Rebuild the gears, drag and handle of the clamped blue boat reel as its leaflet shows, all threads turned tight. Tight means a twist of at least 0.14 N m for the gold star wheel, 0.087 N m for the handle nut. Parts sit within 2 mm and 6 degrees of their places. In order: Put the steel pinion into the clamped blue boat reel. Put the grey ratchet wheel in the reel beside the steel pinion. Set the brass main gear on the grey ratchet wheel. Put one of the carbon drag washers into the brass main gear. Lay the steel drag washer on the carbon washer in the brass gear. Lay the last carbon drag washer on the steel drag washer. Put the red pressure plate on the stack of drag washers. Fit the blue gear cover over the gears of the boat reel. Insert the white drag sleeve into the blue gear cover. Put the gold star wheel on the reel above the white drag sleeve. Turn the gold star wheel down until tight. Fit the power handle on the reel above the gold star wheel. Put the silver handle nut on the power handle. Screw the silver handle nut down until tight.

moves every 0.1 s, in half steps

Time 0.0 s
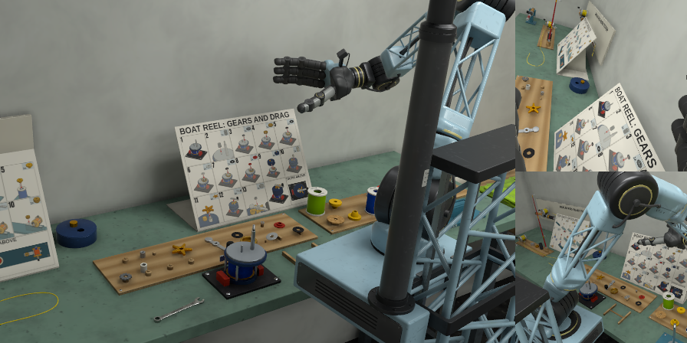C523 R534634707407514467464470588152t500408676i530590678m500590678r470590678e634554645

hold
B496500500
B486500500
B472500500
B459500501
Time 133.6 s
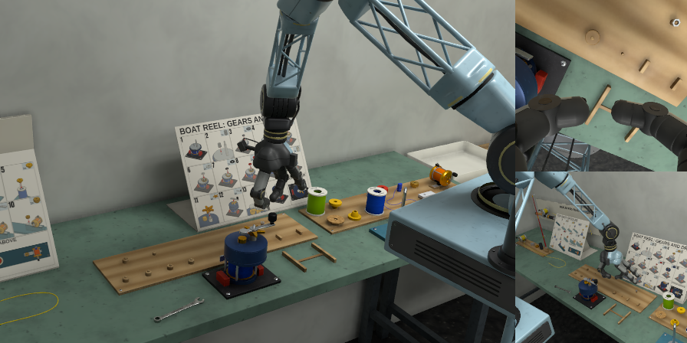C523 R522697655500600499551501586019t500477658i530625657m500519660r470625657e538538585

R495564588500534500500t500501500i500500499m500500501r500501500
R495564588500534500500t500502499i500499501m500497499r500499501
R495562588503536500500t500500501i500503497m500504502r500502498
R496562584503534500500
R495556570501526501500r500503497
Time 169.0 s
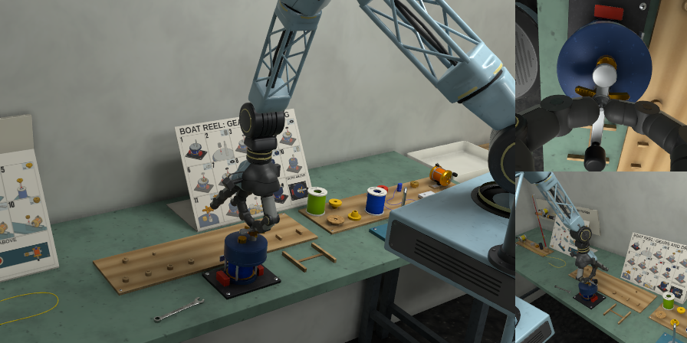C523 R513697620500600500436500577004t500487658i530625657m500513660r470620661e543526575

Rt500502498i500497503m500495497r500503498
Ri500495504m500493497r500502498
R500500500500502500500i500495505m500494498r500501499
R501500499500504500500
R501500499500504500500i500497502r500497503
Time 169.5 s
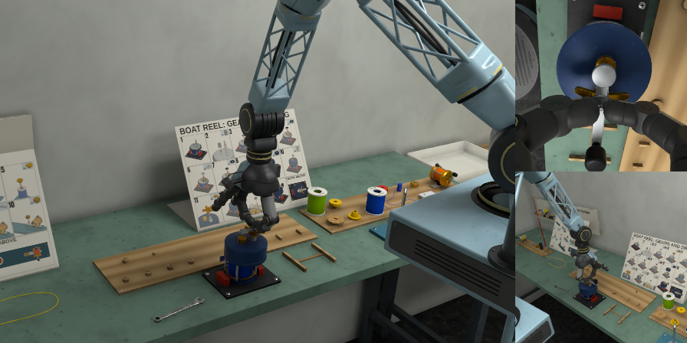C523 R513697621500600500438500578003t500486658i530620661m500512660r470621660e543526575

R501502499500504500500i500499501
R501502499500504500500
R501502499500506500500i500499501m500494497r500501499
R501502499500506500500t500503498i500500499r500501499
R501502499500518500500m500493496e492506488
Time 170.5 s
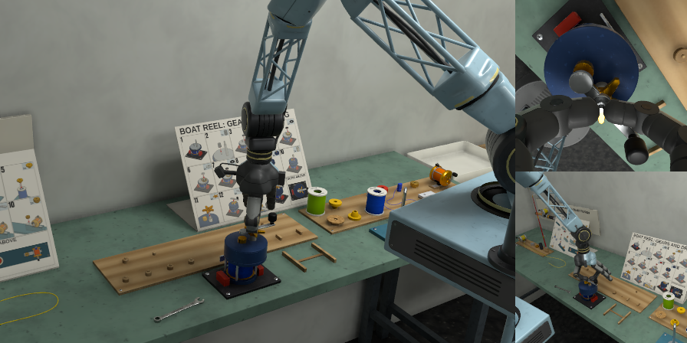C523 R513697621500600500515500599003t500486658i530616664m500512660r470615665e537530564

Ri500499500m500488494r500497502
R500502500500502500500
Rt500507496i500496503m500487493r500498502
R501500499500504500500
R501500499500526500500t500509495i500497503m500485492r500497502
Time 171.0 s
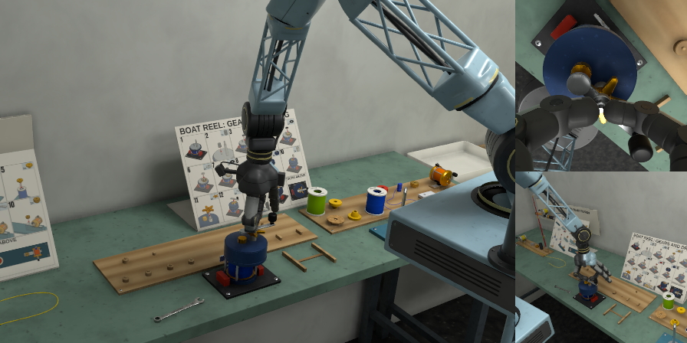C523 R513697621500600500522500598003t500486658i530612667m500512660r470613667e536531563

R501502499500540500500i500497502m500485491r500499500
R501502499500528500500
Rt500510494i500499500m500483490r500498501
R501502499500502500500i500499501m500482490
hold
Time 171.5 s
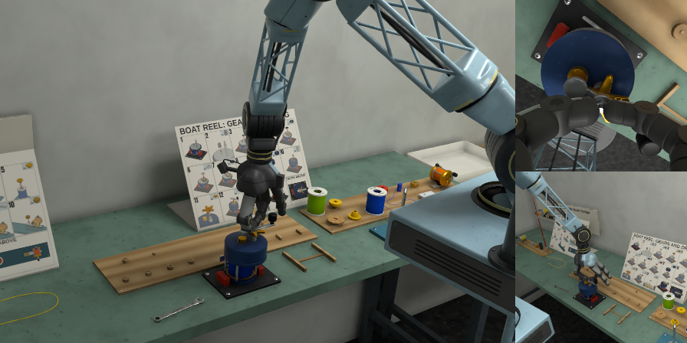C523 R513697621500600500538500592003t500486658i530610668m500512660r470610668e535532560

Rt500508496m500487493
Rt500502499i500499500m500496498r500501499
Rt500499500i500500499m500501500
Ri500501499
Rt500498500
R500500500t500498500m500502500
Rt500497500m500503500
hold
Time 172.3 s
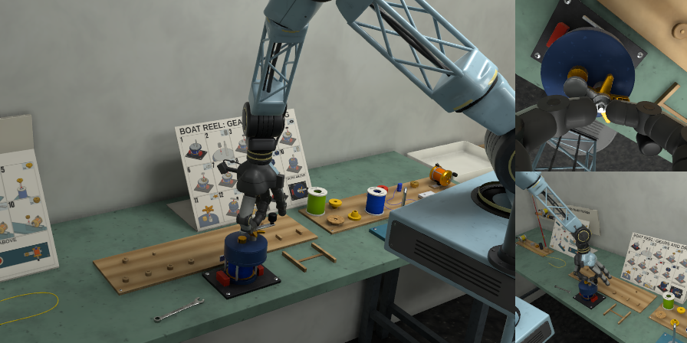C523 R513697620500600500538500592008t500484658i530610668m500515660r470610668e534532560

Ri500505496r500506496
Ri500510493r500509494
Ri500512491r500510493
Ri500509493r500509493
Ri500506495
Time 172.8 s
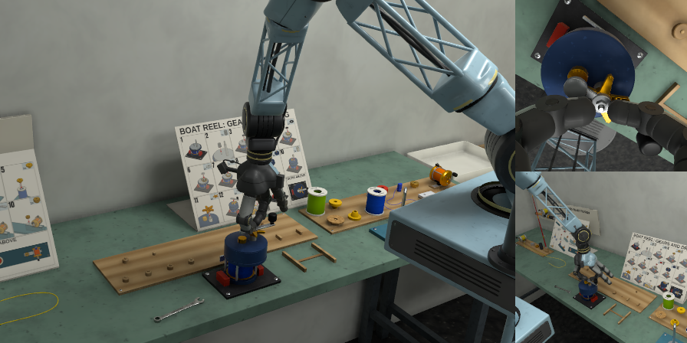C523 R513697620500600500538500592010t500483658i530621660m500516660r470620661e534532560

R500500500500492500500
R500500500500458500500r500502498
R500498500500424500500e518486530
R501498501500410500500
R501500499500410500500
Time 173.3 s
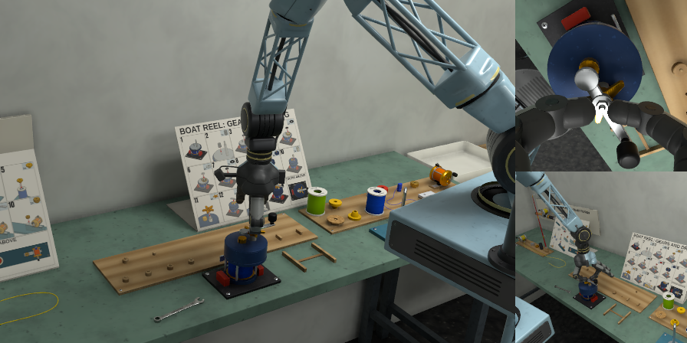C523 R513697620500600500483500599010t500483658i530625657m500516660r470624657e538529566

R500500500500410500500
R501498501500416500500t500501500m500498500
R501500501500448500500m500497499r500499501
R500500500500482500500t500505498i500497502m500492496r500496504
Rt500503500i500500499m500498500r500501500
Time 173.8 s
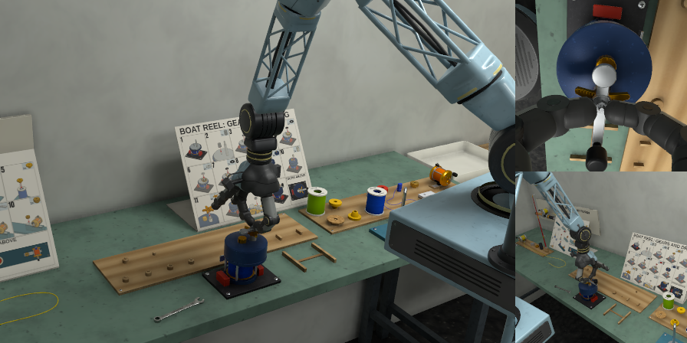C523 R513697620500600501438500579006t500484657i530624658m500513659r470623658e543526574

R500500500t500504500i500501499m500501501
Rt500503501
Rt500501499i500499501m500496498r500499500
Ri500496504r500499501
Rt500501499i500495504m500494498r500499501
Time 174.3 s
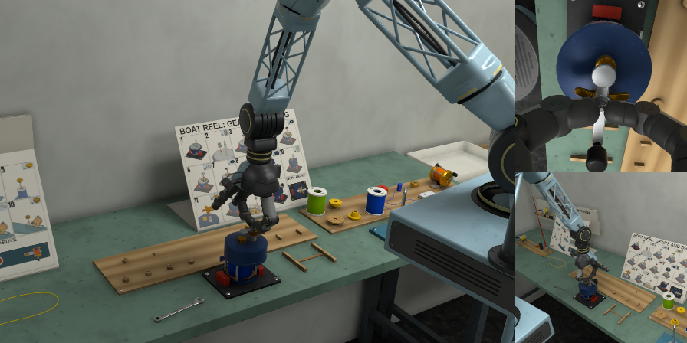C523 R513697620500600500439500579003t500486657i530623659m500513659r470620661e543526574

Rt500502499i500495504
R501500499500504500500m500494498r500499500
Rt500504498i500497503m500493497
R501500499500504500500i500497502r500499501
R501500499500506500500t500505497i500496503m500491496r500496503
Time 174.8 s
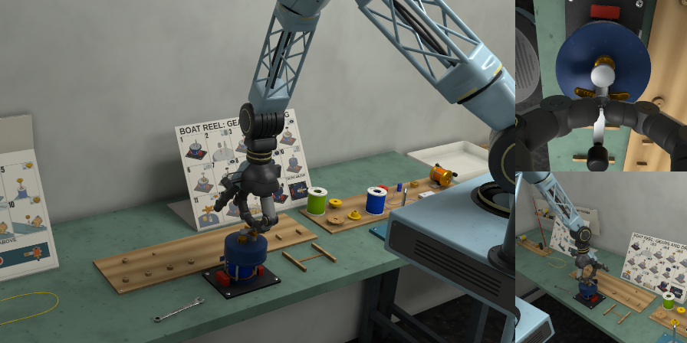C523 R513697620500600501441500581003t500486658i530616664m500512660r470620661e543526573

Ri500499501r500494504
R500502500499504499500i500498501m500490495r500497503
R500502500499514499500t500506497m500489495r500497502
R501502499500552500500t500506496i500499500m500488494e485508475
R501502499500588500500t500507496i500498501
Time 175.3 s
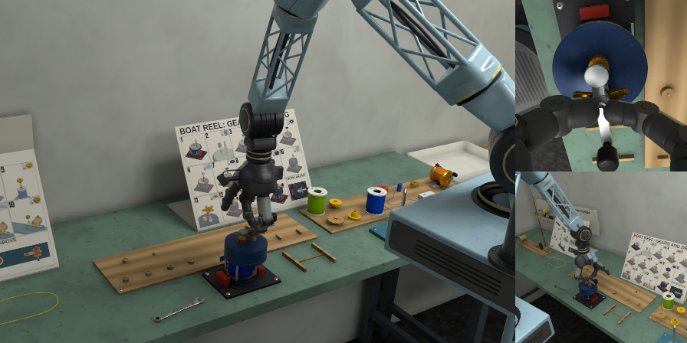C523 R513697621500600500465500594003t500486658i530614665m500512660r470613666e541527571

R501502499500602500500m500487493r500498501e470520450
R501502499500596500500
R501502499500562500500t500508495i500498502m500486492r500498502
hold
Rt500509494i500497502m500484491r500497502
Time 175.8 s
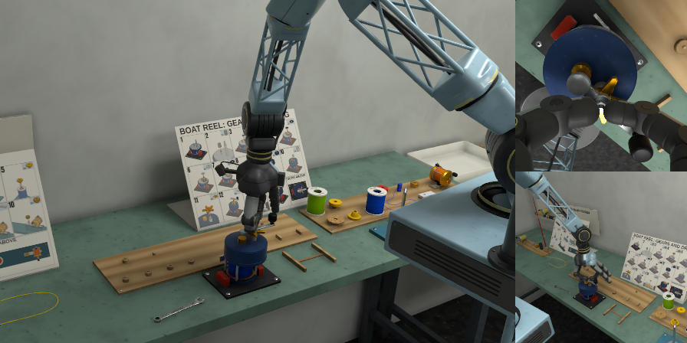C523 R513697621500600499521501598003t500486658i530611667m500512660r470611668e536531563

hold
R501502499500504500500t500510494i500497501m500483490r500499500
R501502499500520500500t500511493i500498501m500482489r500499501
R501502499500536500500
R501500499501528499500i500499501m500481489r500497502
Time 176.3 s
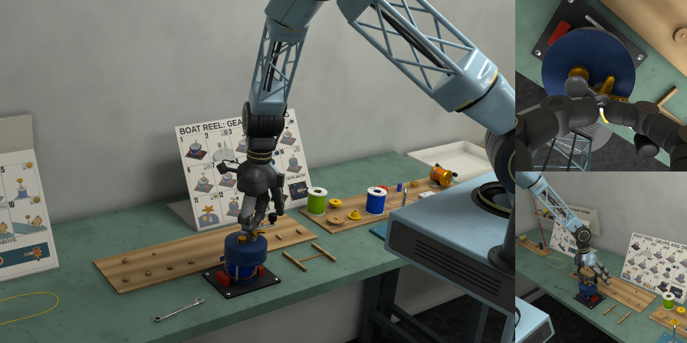C523 R513697621500600500534500594003t500486658i530608669m500512660r470609669e535532561

Rt500512493i500498501m500480488r500498501
R501502499500502500500
Rt500513492i500498501m500479487r500498501
Rt500510494m500483490
Rt500503498i500501500m500494497r500499500
Rt500499500m500500501r500501500
Rm500501500
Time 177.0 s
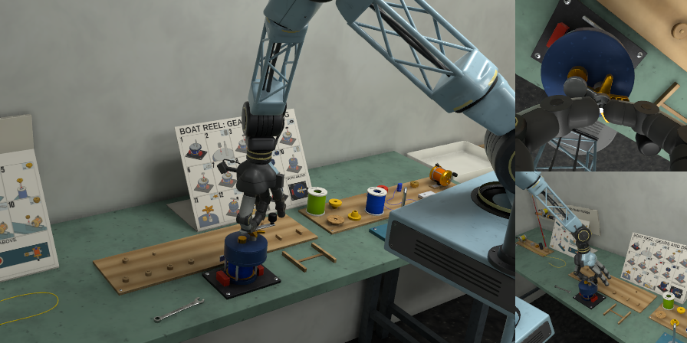C523 R513697621500600500539500592003t500486658i530607670m500512660r470606671e534532560

Rt500499500
Rt500498500m500502500
R500500500t500497500m500503500
Rm500503500
Rt500498500i500502499r500502498
Ri500510493r500510493
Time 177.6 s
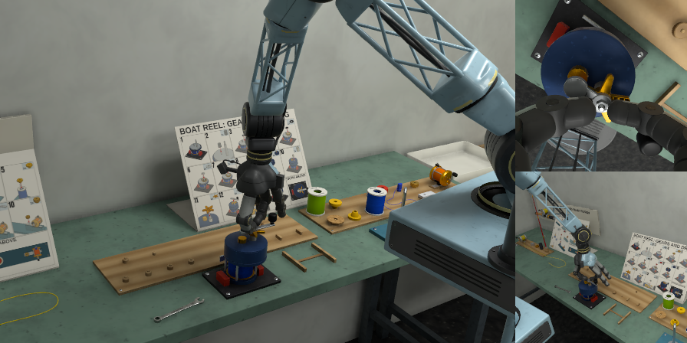C523 R513697620500600500539500592009t500483658i530607670m500516660r470607671e534532560

Ri500513491m500499500r500512491
Ri500513490m500499500r500513490
Ri500509493r500509492
R500500500500494500500i500505495r500506495
R500500500500460500500i500503497r500504497e508492512
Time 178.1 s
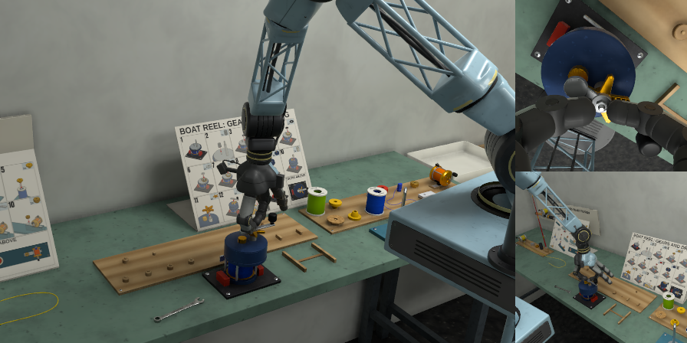C523 R513697620500600500537500593009t500483658i530623659m500515660r470622659e534532560

R500498500500426500500
R501498501500410500500i500502499
R501500501500406500500
R500500500499408501500
R500498500499414501500t500501500m500499500
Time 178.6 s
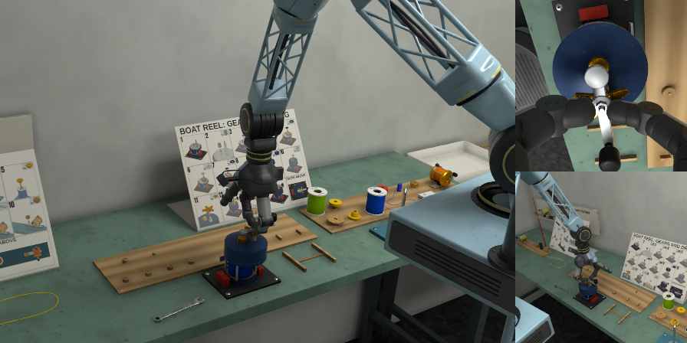C523 R513697620500600500452500588009t500483658i530625657m500515660r470625657e541527571

R501500501500444500500t500502499i500499501m500497499
R500500500500478500500t500501500i500499500m500499500
Rt500504500m500496500
R500500500t500504501i500501499m500496501
hold
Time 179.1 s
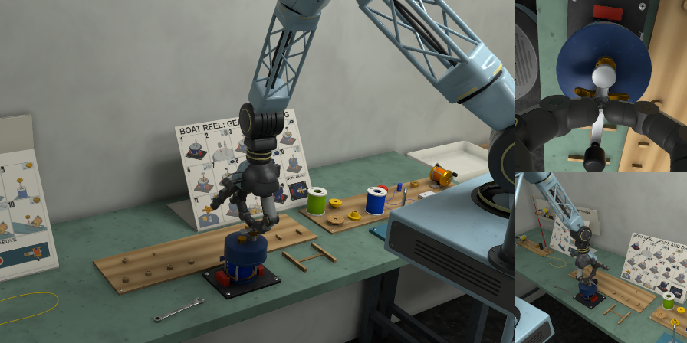C523 R513697620500600500437500578003t500486658i530625657m500512660r470625657e543526574

Rt500501500m500501500
Rt500502498i500497503m500495497r500499501
Rt500503498i500495504m500494497r500498502
R500502500500502500500i500495504r500497502
R501500499500504500500r500497502e494504492
